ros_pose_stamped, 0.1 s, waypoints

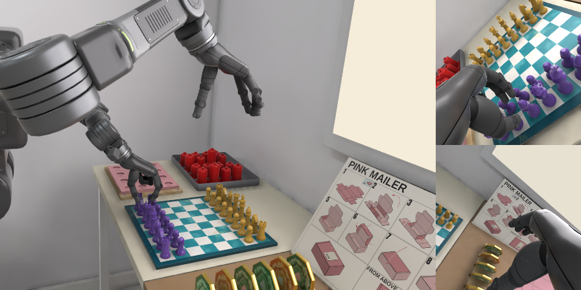R 434 -344 411, 5 0 -100, 100 0 5, 96, tips 15 -12 123, 21 106 124, 4 106 125, -13 107 122, -28 104 102. L 366 -4 80, 5 -1 -100, -99 11 -5, 26, tips 15 -27 124, 24 -68 125, 7 -67 125, -9 -41 62, -22 -39 56. Base. Camera 88 -1032 565, 42 86 -28, 91 -42 7
right_pose: {position: {x: 0.4336, y: -0.3441, z: 0.4115}, orientation: {x: 0.707, y: 0.707, z: 0.018, w: 0.017}}
right_gripper: {position: 0.0960}
right_thumb: {thumb_x: 0.0150, thumb_y: -0.0120, thumb_z: 0.1231}
right_index: {index_x: 0.0211, index_y: 0.1056, index_z: 0.1242}
right_middle: {middle_x: 0.0040, middle_y: 0.1063, middle_z: 0.1253}
right_ring: {ring_x: -0.0125, ring_y: 0.1067, ring_z: 0.1216}
right_little: {little_x: -0.0281, little_y: 0.1044, little_z: 0.1022}
left_pose: {position: {x: 0.3659, y: -0.0045, z: 0.0799}, orientation: {x: -0.668, y: 0.744, z: -0.020, w: 0.017}}
left_gripper: {position: 0.0258}
left_thumb: {thumb_x: 0.0151, thumb_y: -0.0270, thumb_z: 0.1242}
left_index: {index_x: 0.0240, index_y: -0.0684, index_z: 0.1249}
left_middle: {middle_x: 0.0066, middle_y: -0.0673, middle_z: 0.1254}
left_ring: {ring_x: -0.0095, ring_y: -0.0409, ring_z: 0.0616}
left_little: {little_x: -0.0216, little_y: -0.0390, little_z: 0.0563}
base: {forward: 0.0000, left: 0.0000, turn_left: 0.000}

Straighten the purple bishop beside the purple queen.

right_pose: {position: {x: 0.4337, y: -0.3441, z: 0.4119}, orientation: {x: 0.706, y: 0.707, z: 0.014, w: 0.016}}
right_thumb: {thumb_x: 0.0149, thumb_y: -0.0120, thumb_z: 0.1231}
left_pose: {position: {x: 0.3919, y: 0.0721, z: 0.1225}, orientation: {x: -0.668, y: 0.744, z: -0.020, w: 0.017}}
left_gripper: {position: 0.0340}
left_thumb: {thumb_x: 0.0151, thumb_y: -0.0206, thumb_z: 0.1242}
left_index: {index_x: 0.0240, index_y: -0.0727, index_z: 0.1249}
left_middle: {middle_x: 0.0066, middle_y: -0.0732, middle_z: 0.1254}
left_ring: {ring_x: -0.0102, ring_y: -0.0412, ring_z: 0.0652}
left_little: {little_x: -0.0206, little_y: -0.0394, little_z: 0.0591}
base: {forward: 0.0004, left: 0.0003, turn_left: 0.000}
